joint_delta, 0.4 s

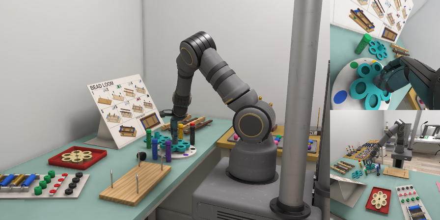R joints 0 38 -42 109 47 10 -14, 445 -307 70, 1 0 -100, 53 -85 0, 21, tips 12 23 104, 18 56 105, 3 57 105. Torso joints 538. Base. Camera -102 894 501, 43 -87 -23, -90 -44 -1

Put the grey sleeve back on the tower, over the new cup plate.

R429479408495462562541516t501490500i500508500m500508500 B500500500
